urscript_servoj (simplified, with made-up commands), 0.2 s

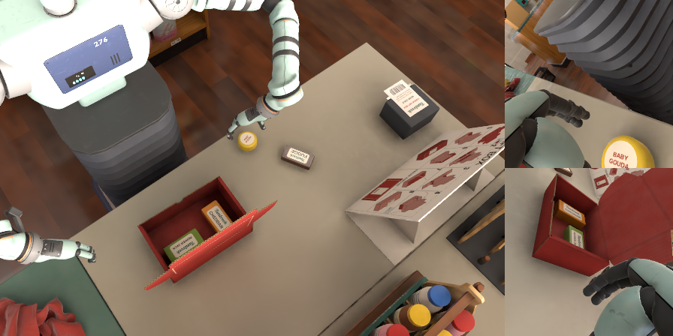R joints 15 67 -10 123 102 -77 5, 399 -267 141, 0 0 -100, 57 82 0, 54, tips 13 6 104, 18 73 105, 3 73 105. L joints 18 71 -27 115 130 -89 -53, 321 276 74, 0 -1 -100, 34 94 -1, 81, tips 13 9 104, 18 -88 105, 4 -88 105. Torso joints 255. Base. Camera 838 -93 1123, -35 27 -90, 59 81 1
right: servoj([0.2657, 1.1665, -0.1776, 2.1481, 1.7776, -1.3526, 0.0868])
right: rq_move(85)
right: set_thumb([0.013, 0.006, 0.104])
right: set_index([0.018, 0.073, 0.105])
right: set_middle([0.003, 0.073, 0.105])
left: servoj([0.3226, 1.2401, -0.4710, 2.0008, 2.2688, -1.5573, -0.9217])
left: rq_move(0)
left: set_thumb([0.013, 0.009, 0.104])
left: set_index([0.018, -0.088, 0.105])
left: set_middle([0.004, -0.088, 0.105])
set_torso([0.255])
set_base([0.000, 0.000, 0.0000])

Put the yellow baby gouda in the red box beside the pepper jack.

right: rq_move(84)
right: set_thumb([0.013, 0.007, 0.105])
right: set_middle([0.003, 0.072, 0.105])
left: servoj([0.3118, 1.2244, -0.4777, 1.9907, 2.2398, -1.5517, -0.9381])
left: set_index([0.018, -0.087, 0.105])
set_base([0.000, 0.000, 0.0004])
